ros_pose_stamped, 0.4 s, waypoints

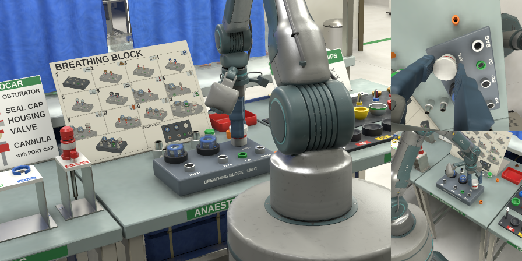R 517 -64 91, 0 -1 -100, -87 49 0, 46. Base. Camera -941 559 673, 89 -31 -34, -35 -93 -6
pose: {position: {x: 0.5168, y: -0.0644, z: 0.0906}, orientation: {x: 0.503, y: -0.864, z: 0.002, w: 0.002}}
gripper: {position: 0.0463}
base: {forward: 0.0000, left: 0.0000, turn_left: 0.000}

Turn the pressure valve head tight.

pose: {position: {x: 0.5323, y: -0.0525, z: 0.0912}, orientation: {x: 0.088, y: -0.996, z: -0.004, w: 0.002}}
gripper: {position: 0.0415}
base: {forward: -0.0001, left: 0.0000, turn_left: 0.000}
